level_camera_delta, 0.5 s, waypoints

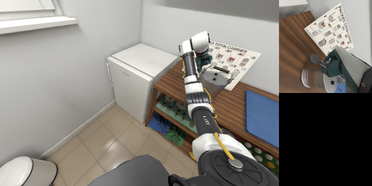R 431 335 547, 30 92 -25, 65 -1 76, 7, tips 15 31 125, 16 63 125, 6 44 72, -10 40 64, -21 39 59. Base. Head -25 40. Camera 507, 4 73 68, 100 -6 0

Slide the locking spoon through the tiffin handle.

R485490512492492493517t500488500i499511500m500500502r500500502l500500500 B500500500
